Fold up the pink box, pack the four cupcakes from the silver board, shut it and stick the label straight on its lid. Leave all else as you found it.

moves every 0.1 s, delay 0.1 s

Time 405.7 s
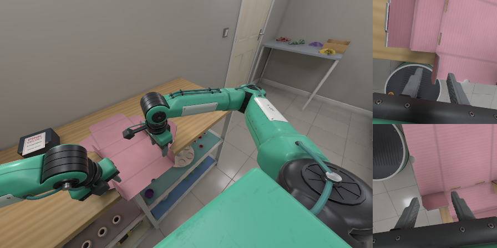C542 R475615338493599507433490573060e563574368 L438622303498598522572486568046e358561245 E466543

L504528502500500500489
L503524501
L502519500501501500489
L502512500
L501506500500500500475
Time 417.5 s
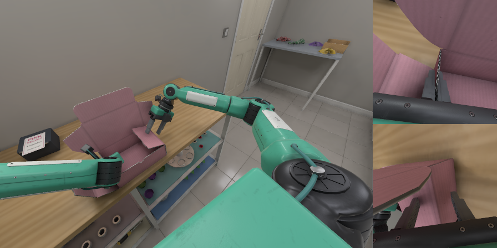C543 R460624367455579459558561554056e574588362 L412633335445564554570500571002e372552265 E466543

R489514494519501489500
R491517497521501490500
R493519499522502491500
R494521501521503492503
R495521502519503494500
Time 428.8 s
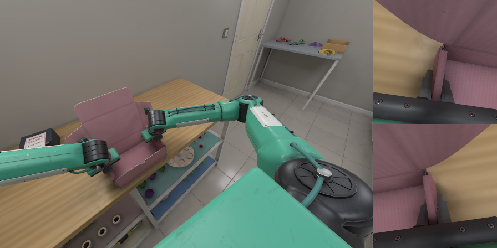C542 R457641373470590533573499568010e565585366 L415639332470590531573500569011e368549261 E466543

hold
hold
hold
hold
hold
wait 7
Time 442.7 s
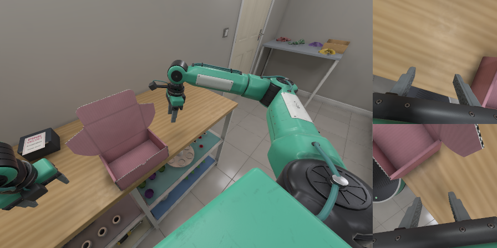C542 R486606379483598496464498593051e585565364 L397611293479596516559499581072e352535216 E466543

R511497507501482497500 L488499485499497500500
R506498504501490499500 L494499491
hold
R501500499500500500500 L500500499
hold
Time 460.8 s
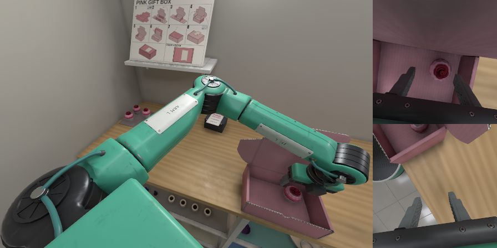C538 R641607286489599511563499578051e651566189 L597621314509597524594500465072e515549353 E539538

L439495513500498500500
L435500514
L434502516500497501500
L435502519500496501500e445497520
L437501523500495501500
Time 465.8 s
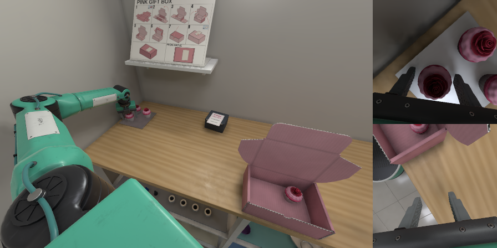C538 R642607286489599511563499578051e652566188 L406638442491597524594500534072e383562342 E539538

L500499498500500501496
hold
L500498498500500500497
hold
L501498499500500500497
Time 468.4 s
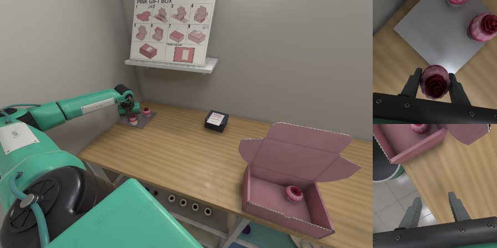C538 R642606286489599511563499578051e652566188 L421629420492596525596500528048e373566329 E539538

L549493461499506500509
L550492461499506499497
L550492461499506499500
L549492462499506500500
L550493462500506500496
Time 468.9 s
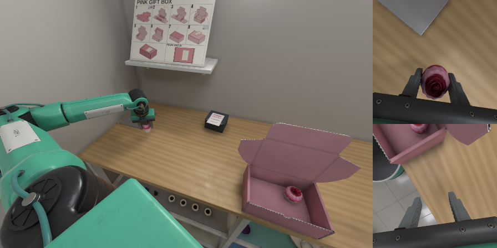C538 R642607286489599511563499578051e652567188 L449625398496596526599500516046e374565331 E539538

L550493462500506500509
L549492462499506499497
L549492461499506499509
Re501500501 L549492461500506499500e531487531
L549493461500506500500e537484534
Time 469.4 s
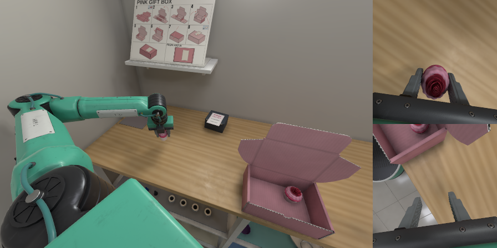C538 R642607286489599511563499578051e652567188 L475621378498596526600500506045e383561342 E539538

L549492462500506500500e543482535
L549493462499506500500e550483535
L549492462499506500500e555484533
L548492461499506499500e560483529
L548492462500506499500e562483526
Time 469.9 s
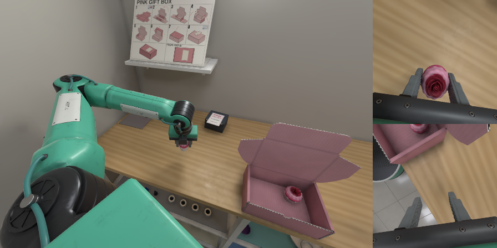C538 R642606286489599511563499578051e652566188 L501617358500597526600501495045e407552360 E539538

L549492462500507499500e566484523
L549494463500507500500e571486518
L550495464499507500500e573489512
L551495466499507499500e571492506
L552496467500507499500e569493502
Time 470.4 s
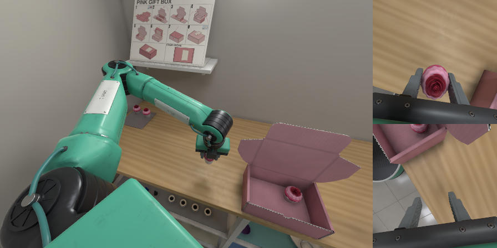C538 R641607286489599511563499578051e652567188 L524615341503597526599501484045e443544371 E539538

L552498469500507499500e568496497
L553499472500507499500e564498493
L554499476500507499500e560500489
L555500483500506499500e554502487
L554502490500505499500
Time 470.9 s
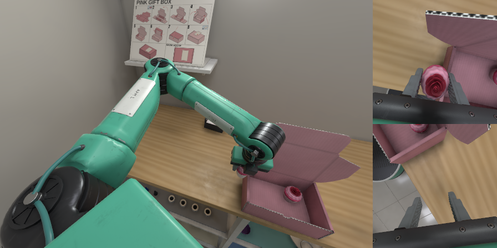C538 R641607286489599511563499578051e652566188 L556614325507597525596501471045e478541369 E539538

L548510497500504499500
L540519502500503499500
L528530504
L516538504
L506540503
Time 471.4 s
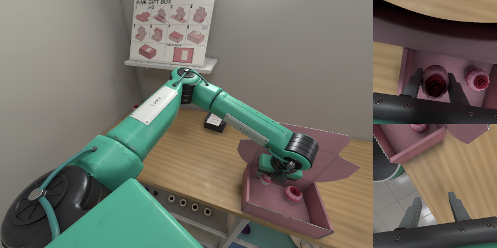C538 R641607286489599511563499578051e651566188 L577624323508597524594500466045e498547363 E539538

L500536502
L498526501
L497516501
L498506500
L498501500
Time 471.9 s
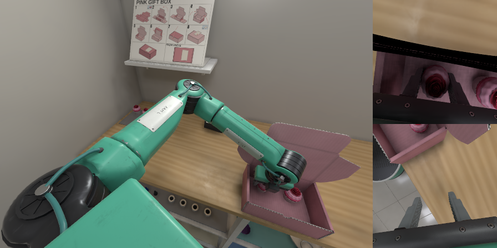C538 R641607286489599511563499578051e651566188 L578639324509597525594500466045e501557362 E539538

hold
hold
L498500500500500500523
hold
hold
hold
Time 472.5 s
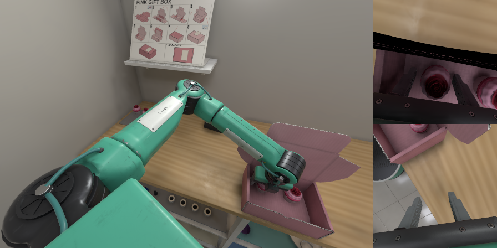C538 R641607286489599511563499578051e651566188 L578639324509597525594500466068e501558362 E539538

L499492499
L498481498
L496469497
L492459495
L483457496500500500504e487473503
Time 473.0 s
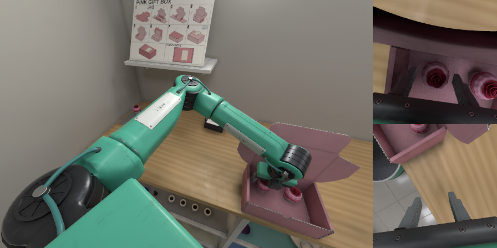C538 R641607286489599511563499578051e651566188 L578632323509596525594500466068e500554362 E539538

L470463497500499500500
L457476502500497500500
L445489508500496501500
L438497516499495501500
L436500523499493500500
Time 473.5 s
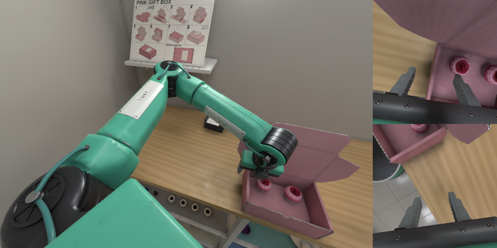C538 R641607286489599511563499578051e651567188 L557617324508596525595500469072e486543367 E539538

L437501529500492500500e431501511
L438501534500491501500e427501506
L440502537500491501500e423507501
L443503541500491501500e423510495
L446505545500492501500e424513489
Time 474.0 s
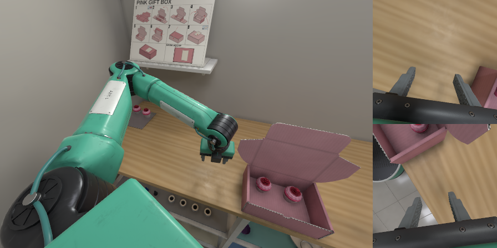C538 R641607286489599511563499578051e652566188 L526617341505597525599500484072e448545372 E539538

L449506548500492501500e428513484
L450507550501492500500e434515479
L452507550501492500500e443514477
L452508550501492501500
L452508551500492501500
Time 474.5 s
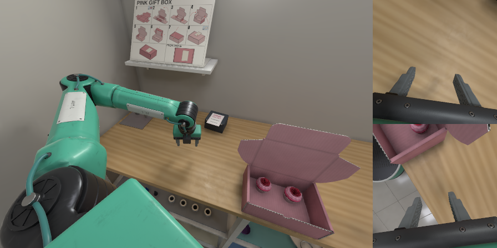C538 R642607286489599511563499578051e652567188 L500621367501597526600499498072e411552362 E539538

L452508551500492501500
L452507550501492500500
L452507550501492500500
L452506550501492500500
L453506550501492501500
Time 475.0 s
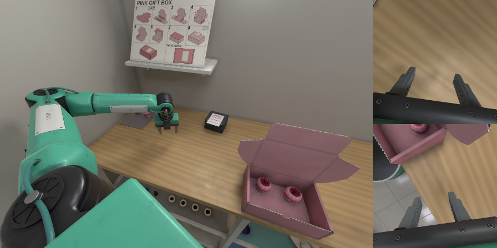C538 R642608286489599511563499578051e652567188 L475626394497597525599500513072e391559349 E539538

L453507550501492501500
L454507550501493500500
L455506551501493500500
L458506549501493500500
L463506547501493500500
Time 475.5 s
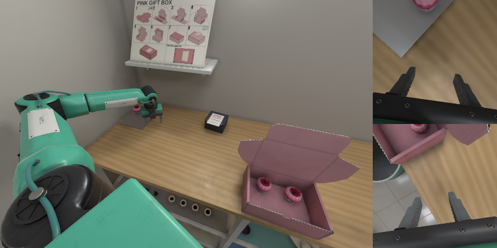C538 R642608286489599511563499578051e652567188 L450630421493597524597500526072e386561345 E539538

L470505541501494501500
Re501500502 L478503532501496501500e514496512
L488501519501498500500
L496498508501499500500
hold
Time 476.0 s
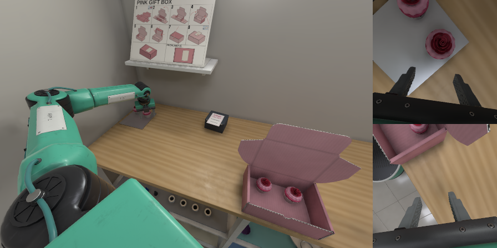C538 R642607286489599511563499578051e652566188 L437633438492597524594500533072e390560349 E539538

L501498499
hold
L500499502
L498500507
L495502513
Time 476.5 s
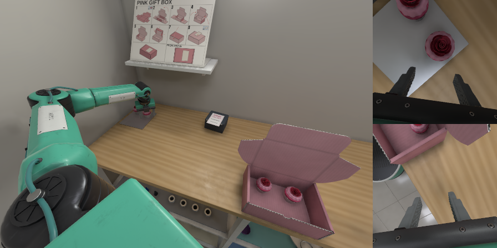C538 R642607286489599511563499578051e652566188 L437633439491597524594500534072e391560349 E539538

L493504519
L492506522
L492508521
L494509517
L495508511
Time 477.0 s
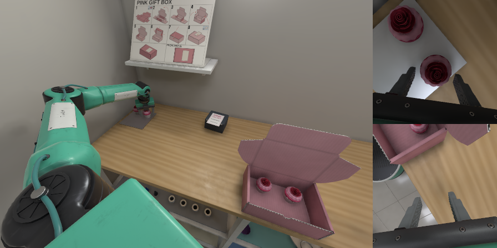C538 R642607286489599511563499578051e652566188 L434637450491597524594500534072e397560354 E539538

L497505506
hold
hold
L500498499501500500497
L500498499500500500496
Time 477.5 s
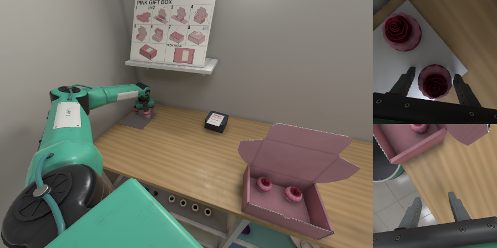C538 R642607286489599511563499578051e652566188 L433639452491597524594500534071e400561357 E539538

L500498498500500500500
L501498498500500500497
hold
L500499499500500500497
L500499499
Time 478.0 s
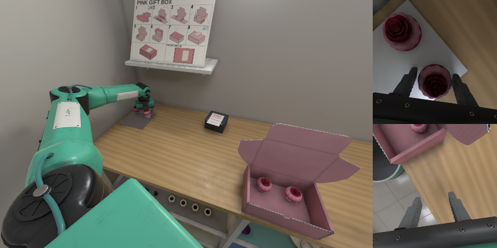C538 R642607286489599511563499578051e652566188 L433639452491597524594500534062e400561356 E539538

L500498499500500500497
hold
L500498499501500500497
hold
L500499498500500500497
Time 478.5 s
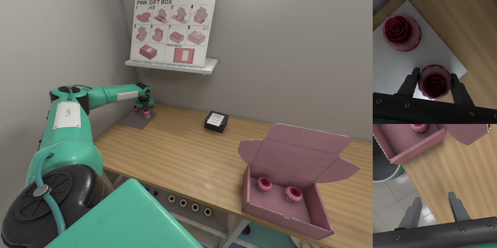C538 R642607286489599511563499578051e652566188 L433639452491596525594500534056e400561356 E539538

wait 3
L500499499500500500497
L500499499500500500496
L500498499500500500509
L500499499500500500497
hold
